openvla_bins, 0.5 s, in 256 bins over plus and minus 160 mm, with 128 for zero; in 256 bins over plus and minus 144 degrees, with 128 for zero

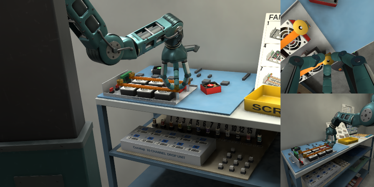R 132 -32 1468, 10 93 34, -12 35 -93, 18, tips 0 -15 151, 16 9 152, -16 9 153. Base. Camera 1444, -11 -93 -35

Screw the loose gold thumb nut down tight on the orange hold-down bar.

128 128 129 129 137 131 32 128 126 130 128 129 129 127 129 130 128 128 128
